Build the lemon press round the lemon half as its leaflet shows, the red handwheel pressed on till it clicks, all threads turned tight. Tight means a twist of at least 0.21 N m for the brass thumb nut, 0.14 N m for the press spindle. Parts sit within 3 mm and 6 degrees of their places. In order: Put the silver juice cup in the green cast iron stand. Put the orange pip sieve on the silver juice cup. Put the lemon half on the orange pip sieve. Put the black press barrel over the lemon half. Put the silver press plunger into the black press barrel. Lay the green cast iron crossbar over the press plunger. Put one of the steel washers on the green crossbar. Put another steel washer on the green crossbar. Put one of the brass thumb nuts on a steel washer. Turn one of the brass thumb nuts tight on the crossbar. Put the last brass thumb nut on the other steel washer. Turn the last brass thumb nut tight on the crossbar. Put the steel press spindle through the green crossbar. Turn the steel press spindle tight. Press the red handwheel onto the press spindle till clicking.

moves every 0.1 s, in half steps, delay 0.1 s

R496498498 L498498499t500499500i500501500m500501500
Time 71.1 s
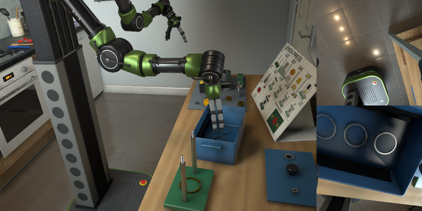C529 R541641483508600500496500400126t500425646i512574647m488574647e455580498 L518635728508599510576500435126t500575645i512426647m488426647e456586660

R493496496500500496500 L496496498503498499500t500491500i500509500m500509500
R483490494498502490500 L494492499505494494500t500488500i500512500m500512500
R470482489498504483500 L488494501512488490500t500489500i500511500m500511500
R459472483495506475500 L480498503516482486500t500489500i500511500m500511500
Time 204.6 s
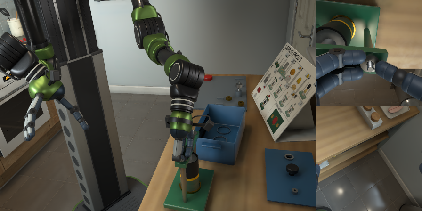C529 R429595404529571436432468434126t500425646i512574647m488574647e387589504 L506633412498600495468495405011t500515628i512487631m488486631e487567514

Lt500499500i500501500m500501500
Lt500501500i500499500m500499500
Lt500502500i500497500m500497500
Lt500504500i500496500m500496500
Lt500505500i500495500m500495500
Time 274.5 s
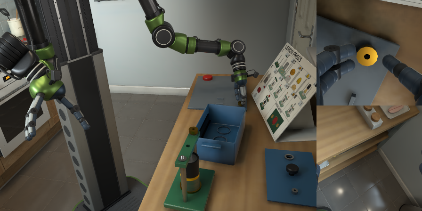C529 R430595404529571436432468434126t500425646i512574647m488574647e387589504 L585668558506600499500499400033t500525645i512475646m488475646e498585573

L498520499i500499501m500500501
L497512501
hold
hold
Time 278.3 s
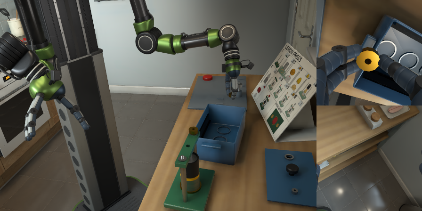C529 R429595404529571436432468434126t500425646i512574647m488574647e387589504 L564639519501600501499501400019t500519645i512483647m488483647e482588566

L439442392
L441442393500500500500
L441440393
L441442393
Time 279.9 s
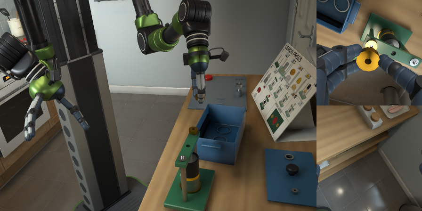C529 R429595404529571436432468434126t500425646i512574647m488574647e387589504 L522598441502600503497503400019t500519645i512483647m488483647e488577529

L443436396
L444444399
L448454408500498500500
L460476430
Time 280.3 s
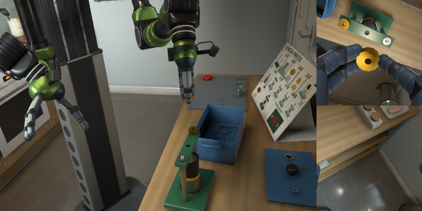C529 R429595404529571436432468434126t500425646i512574647m488574647e387589504 L511587422502600503496503400019t500519645i512483647m488483647e487567514

L471494451500496500500
L485502477
hold
hold
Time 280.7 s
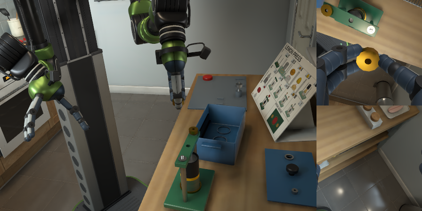C529 R429595404529571436432468434126t500425646i512574647m488574647e387589504 L505585412502600504498504400019t500519645i512483647m488483647e485560506

L500498504t500488496i500512495
hold
hold
hold
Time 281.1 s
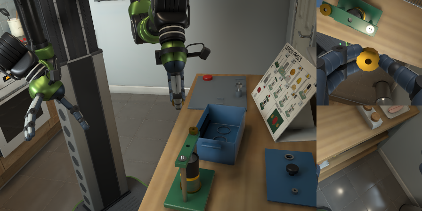C529 R429595404529571436432468434126t500425646i512574647m488574647e387589504 L505585411502600503498503400019t500519645i512483646m488483647e485560506

L500498504
hold
hold
R500502504 L502500505
R500512504e501514498 L502512505e503514499
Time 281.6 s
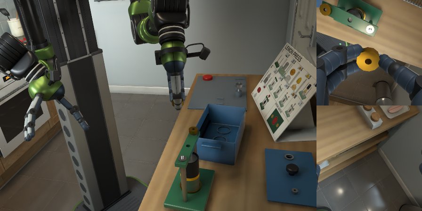C529 R429595404529571436432468434126t500425646i512574647m488574647e387589504 L505585412502600503498503400019t500519645i512483646m488483647e485561506

R499528502e500532496 L500528504e503530499
R499544502e500546496 L500544504e501546498
R499556502e500550500 L499556502e500552500
R501560503e498552504 L501558503e502552501
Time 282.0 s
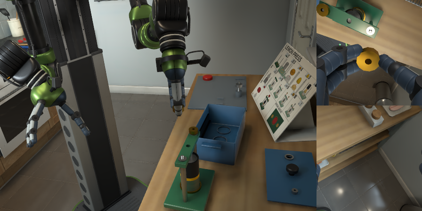C529 R429600404529571436432468434126t500425646i512574647m488574647e387593504 L505591412502600503498503400019t500519645i512483646m488483647e485565506

R500558504e499552502 L500558504e502552501
R500552504e500552500 L500552504e500552500
R500550504e501552498 L500550504e500550500
R501548503e500552496 L500548504e501548498
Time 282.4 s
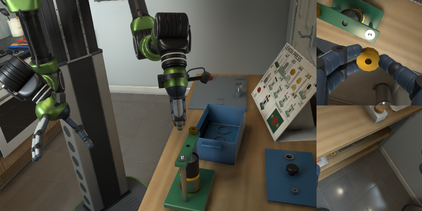C529 R429611404529571436432468434126t500425646i512574647m488574647e387603505 L505602412502600503498503400019t500519645i512483646m488483647e485575506

R501550503e499552497 L500550504e501550498
R501548503e500552496 L499548502e501550498
R498548504e500552496 L499548502e501550498
R498540504e502552492 L499538502e502548496
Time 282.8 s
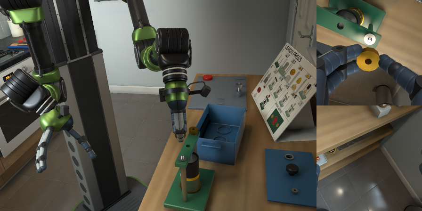C529 R429620404529571436432468434126t500425646i512574647m488574647e387612505 L505611412502600503498503400019t500519645i512483646m488483647e485584506

R499526502e502542492 L500526504e502536496
R501510503
hold
hold
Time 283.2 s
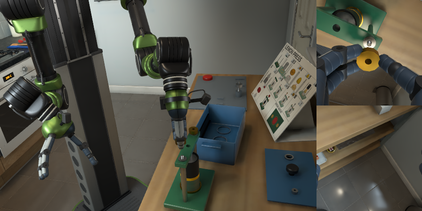C529 R429625404529571436432468434126t500425646i512574647m488574647e387619504 L505615412502600503498503400019t500519645i512483646m488483647e485591506

hold
hold
hold
L501514503499498502500
L501530503
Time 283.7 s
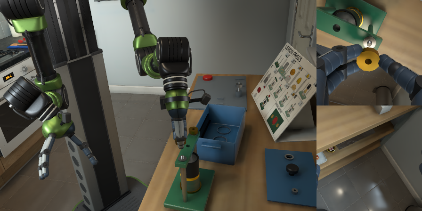C529 R429625404529571436432468434126t500425646i512574647m488574647e387619504 L505615412502600503498503400019t500519645i512483646m488483647e485591506

L503540504498496504500
L503540504
L502534505
L500528504
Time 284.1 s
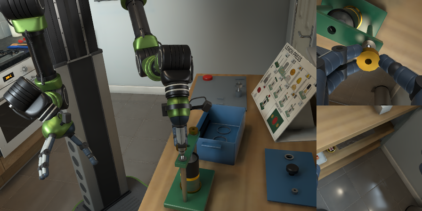C529 R429625404529571436432468434126t500425646i512574647m488574647e387619504 L506621412500600503500503400019t500519645i512483646m488483647e485592508

L500522504497500501500
L499518502
L501512503
hold
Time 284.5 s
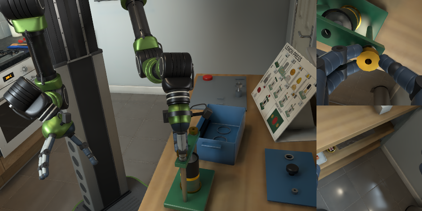C529 R429625404529571436432468434126t500425646i512574647m488574647e387619504 L506626412500600502500502400019t500519645i512483646m488483647e485594509

hold
L499500502
hold
L499500502500506500500t500489497i500510497
L499500502500546500500t500491497i500509497m500509497
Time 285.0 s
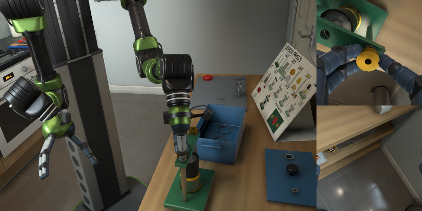C529 R429625404529571436432468434126t500425646i512574647m488574647e387619504 L506627412500600501499501400019t500519645i512483646m488483647e485594509

L498500504500590500500t500492498i500508498m500508497
L500500504500622500500t500494498i500507498m500507498
L500500504500632500500i500506498m500506498
L500500504499636502500t500495498
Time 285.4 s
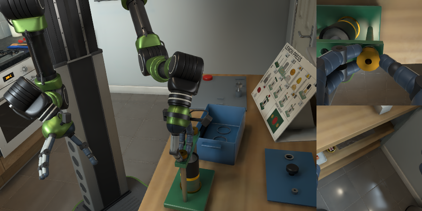C529 R429625404529571436432468434126t500425646i512574647m488574647e387619504 L506627412501600502450502414020t500520645i512483646m488483646e488591507

L501500503499636502500t500495499
L501500503499636502500t500494498
L501500503501628503500t500494499i500505499m500505499
L498498504501590503500t500498500i500501500m500502500
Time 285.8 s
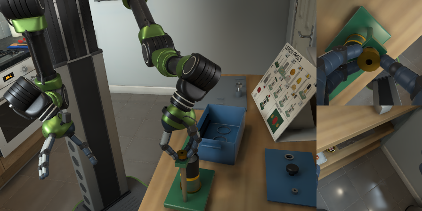C529 R429625404529571436432468434126t500425646i512574647m488574647e387619504 L506627412502600500402502478020t500520645i512483646m488483646e493580499

L498498504502546501500t500501500i500499500m500499500
Lt500502500i500498500m500498500
L500500504t500503500i500497500m500497500
Lt500503500i500496500m500496500
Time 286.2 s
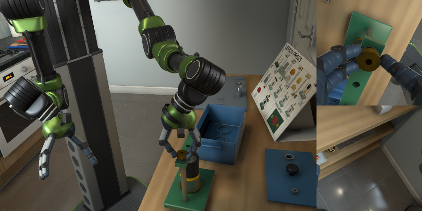C529 R429625404529571436432468434126t500425646i512574647m488574647e387619504 L506627412501600500400501508025t500522646i512481647m488480647e495570493

L500498504500500500500
Li500497500m500497500
hold
hold
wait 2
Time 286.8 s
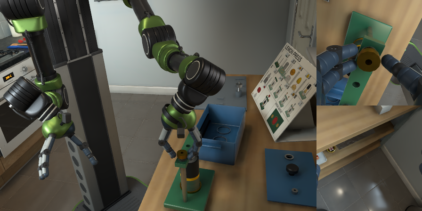C529 R429625404529571436432468434126t500425646i512574647m488574647e387619504 L506627412501600500400501508031t500525646i512477647m488477647e495570493

L499498502499454502500
L499498502496408503500
L498500504496376503500
L498498504496368503500
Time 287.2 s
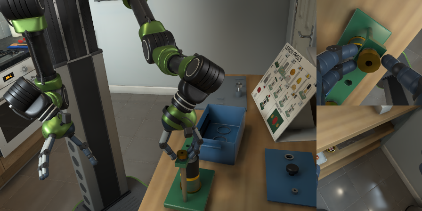C529 R429625404529571436432468434126t500425646i512574647m488574647e387619504 L506627412501600500403501475031t500525646i512477647m488477647e494576496

L498498504499368502500
L499498502499366502500t500499500i500501500m500501500
L500498500498366499500
L500498500498382499500t500495500i500504500m500505500
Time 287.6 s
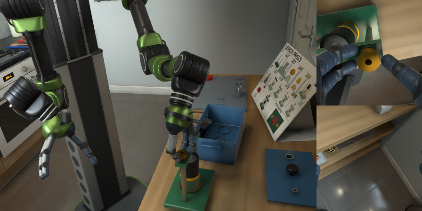C529 R429625404529571436432468434126t500425646i512574647m488574647e387619504 L506627412500600500461500408030t500524646i512477647m488477647e488592508

L499498502498458499500t500495499i500503499m500504499
L498498504498544499500t500486495i500510497m500511497
L500498504498606499500t500480491i500516494m500517494
L500498504500628500500t500486494i500511497m500512496
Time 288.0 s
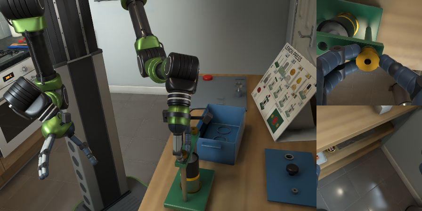C529 R429625404529571436432468434126t500425646i512574647m488574647e387619504 L505627412501600500457500410020t500519644i512482645m488481646e488592508

L500496504499634502500t500492497i500505499m500507498
L500496504499636502500t500494498i500504499m500505498
L500496504499636502500t500498499i500502499m500502499
L500496504499620502500t500501500i500499500m500499500
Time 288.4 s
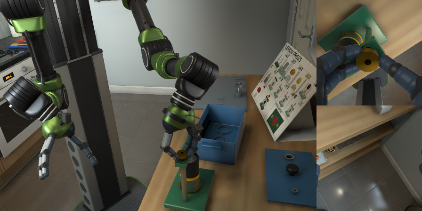C529 R429625404529571436432468434126t500425646i512574647m488574647e387619504 L505627412501600499409501459021t500519644i512482646m488481646e492584502

L500496504501544503500t500501500i500498500m500498500
L500498504501458503500t500501500i500497500m500497500
L500498504502394501500i500498500m500498500
L500498504500372500500
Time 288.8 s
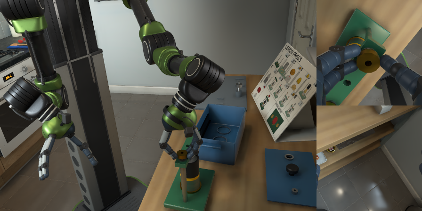C529 R429625404529571436432468434126t500425646i512574647m488574647e387619504 L506627412500600499403500475025t500521645i512480646m488478646e494577497

L498496504498366499500
L499498502498366499500t500501501i500499501
L500498500497366501500
L502498501497382501500t500502501i500502501m500503501
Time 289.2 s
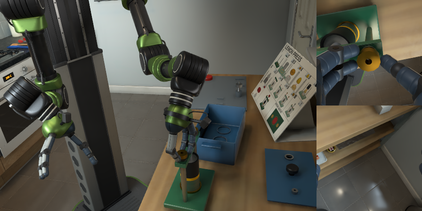C529 R429625404529571436432468434126t500425646i512574647m488574647e387619504 L506627412501600500451501413027t500523645i512479646m488478646e489590507

L499500502497458501500t500497499i500503499m500502499
L498500504498544499500t500487495i500510497m500510497
L498500504501606498500t500496499i500503499m500503499
L498498504500628500500t500489496i500511497m500509498
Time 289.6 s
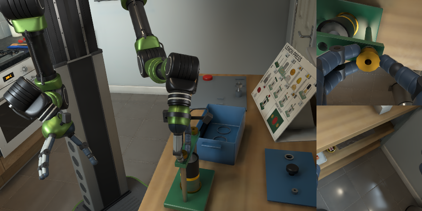C529 R429625404529571436432468434126t500425646i512574647m488574647e387619504 L506627412501600500458500409021t500520644i512481646m488482645e488592508

L498496504499634502500t500481492i500517494m500514495
L500496504499636502500t500480491i500517493m500515494
L500496504499636502500t500485494i500513495m500511496
L499496506499620502500t500490497i500508498m500507498
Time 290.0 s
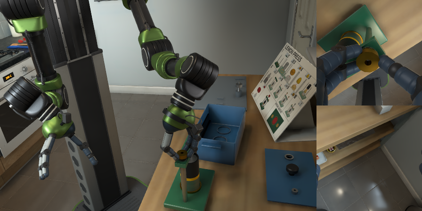C529 R429625404529571436432468434126t500425646i512574647m488574647e387619504 L505627412501600499409501459019t500519644i512483646m488483645e492584502

L500496504501544503500t500497499i500502499m500502499
L499496502501458503500t500501500i500499500m500499500
L501496503500396500500t500502500i500498500m500498500
L501496503500372500500i500498500m500498500
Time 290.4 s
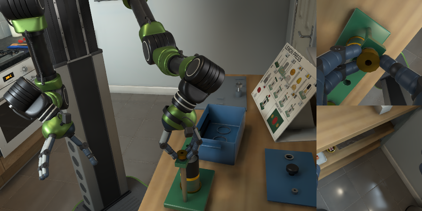C529 R429625404529571436432468434126t500425646i512574647m488574647e387619504 L505627412500600500403500475022t500521644i512481646m488481645e494577497

L499498502499366502500
L500498500497366501500t500497499i500501500m500501500
L499500502498366499500
L499498502498382499500t500499501m500498501
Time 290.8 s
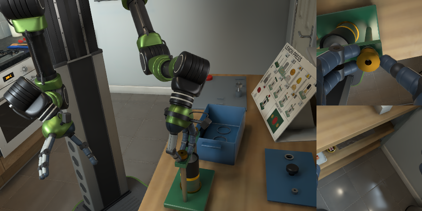C529 R429625404529571436432468434126t500425646i512574647m488574647e387619504 L506627412500600500451500413024t500521644i512480646m488480646e489590507

L499498502498458499500t500498500i500502500m500502500
L498498504498544499500t500487495i500511496m500511496
L500500504500606500500t500478490i500519493m500518493
L500500504500628500500t500484494i500515495m500512496
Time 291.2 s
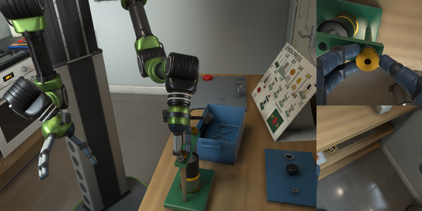C529 R429625404529571436432468434126t500425646i512574647m488574647e387619504 L506627412501600500466500406021t500519644i512481646m488482645e486594509

L500498504499634502500t500483493i500516494m500512496
L500498504499636502500t500486495i500513496m500510497
L500498504499636502500t500495499i500504499m500503499
L500496504501628503500t500501500i500499500m500499500
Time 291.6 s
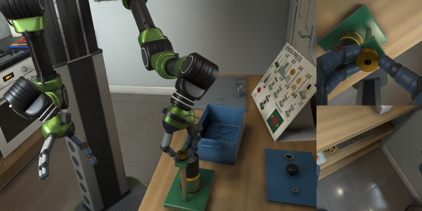C529 R429625404529571436432468434126t500425646i512574647m488574647e387619504 L505627412501600499409501459020t500519644i512482646m488483645e492584502

L499496506501590503500t500502500i500498500m500498500
L497496505501546503500
L497498505
hold
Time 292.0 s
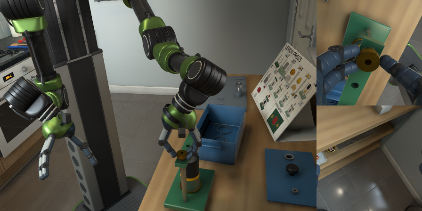C529 R429625404529571436432468434126t500425646i512574647m488574647e387619504 L505627412499600499400499507024t500521644i512479646m488480645e495571494

hold
L501498503500454500500t500499500
L501498503500408500500
L501500503500374500500
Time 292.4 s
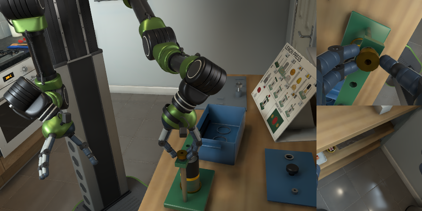C529 R429625404529571436432468434126t500425646i512574647m488574647e387619504 L505627412500600499400500494025t500521644i512479646m488480645e495572494

L501498503500366500500
L501498503500366500500
L499498502498366499500t500502501i500499500m500498501
L499498502498364499500t500498500i500503500m500501500
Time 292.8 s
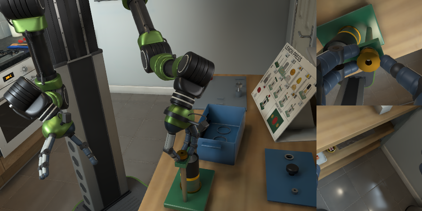C529 R429625404529571436432468434126t500425646i512574647m488574647e387619504 L506627412501600501443501418025t500522644i512479646m488480645e489590507

L500498500497380501500t500492498i500507498m500505499
L499498502497456501500t500483494i500514496m500513496
L498498504498544499500t500476488i500520492m500521492
L497498505499608497500
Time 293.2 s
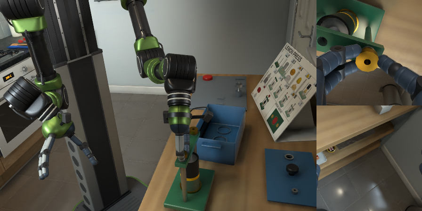C529 R429625404529571436432468434126t500425646i512574647m488574647e387619504 L506627412500600500483500401019t500518644i512482645m488481645e486594510

L497498505500630500500t500477490i500519493m500519493
L499496506499636502500t500479491i500518493m500518494
L499496506499638502500t500482493i500515495m500516495
L499498506499638502500t500486495i500512496m500512496
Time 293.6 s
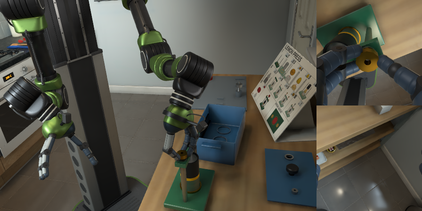C529 R429625404529571436432468434126t500425646i512574647m488574647e387619504 L505627412501600500420501441018t500518643i512483645m488482645e491588505

L499498506501622503500t500490497i500508498m500508498
L500498504501544503500t500496499i500503499m500503499
L500498504501458503500t500500499i500499500m500499500
L501498503499394502500t500501500i500498500m500498500
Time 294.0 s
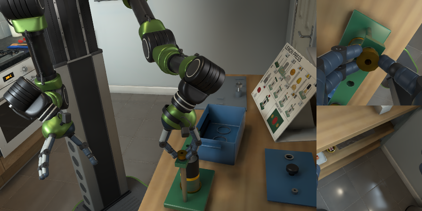C529 R429625404529571436432468434126t500425646i512574647m488574647e387619504 L505627412500600499401500483021t500520644i512483646m488481646e494577497

L501498503499370502500t500501500
L501498503499364502500
L499498502499364502500t500498499i500501499m500501499
L500498500498364499500t500497499m500501500
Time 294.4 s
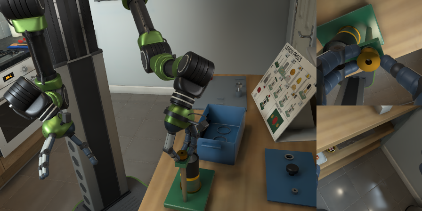C529 R429625404529571436432468434126t500425646i512574647m488574647e387619504 L506627412500600500435500424024t500522644i512481646m488480646e491588505

L500498500498380499500t500502501i500501501m500499501
L499498502498456499500t500493499i500505499m500507499
L498498504498544499500t500483494i500514496m500515495
L497500505500608500500t500474487i500521491m500522491
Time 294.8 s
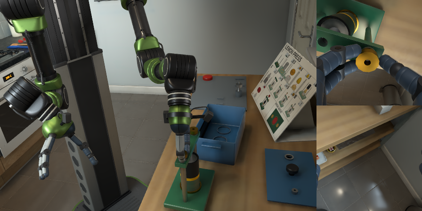C529 R429625404529571436432468434126t500425646i512574647m488574647e387619504 L506627412500600500483500401021t500520644i512482646m488480646e486594510

L497500505500630500500t500481491i500515494m500515494
L497498505499636502500t500485495i500512496m500512496
L497498505499636502500t500489496i500509497m500510497
L499498506499636502500t500496499i500503499m500503499
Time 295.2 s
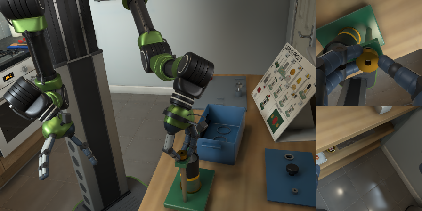C529 R429625404529571436432468434126t500425646i512574647m488574647e387619504 L506627412501600500419501441019t500519644i512484645m488482646e491588505

L496498507499622502500t500500499i500499500m500499500
L497498505501544503500t500501500i500498500m500498500
L498498504501456503500t500501500m500498500
L501498503500392500500t500501500
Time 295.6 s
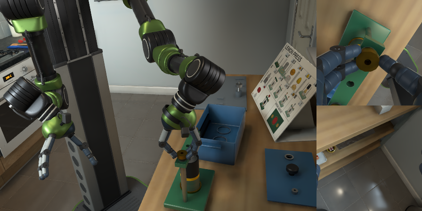C529 R429625404529571436432468434126t500425646i512574647m488574647e387619504 L505627412500600499400500490022t500520644i512481646m488480646e494574496

L501498503500370500500
L501496503497364501500
L500496500497362501500t500502501i500499500m500499500
L500498500498364499500t500499500i500501500m500502500
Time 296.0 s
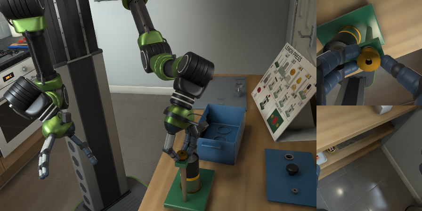C529 R429625404529571436432468434126t500425646i512574647m488574647e387619504 L506627412500600500435500424025t500522644i512481646m488479646e491588505

L500498500498380499500t500493499i500505499m500506499
L500498500496456498500t500484494i500513496m500513496
L499498502498544499500t500475489i500520492m500519492
L498498504498608499500t500479490i500518493m500518493
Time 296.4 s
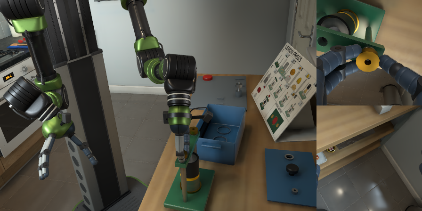C529 R429625404529571436432468434126t500425646i512574647m488574647e387619504 L506627412500600500483500401021t500520644i512482646m488482646e485594510

L498496504498630499500t500484494i500515495m500514495
L499496506497636501500
L499496506499636502500t500487495i500512496m500511496
L499496506501636503500t500495499i500504499m500504499
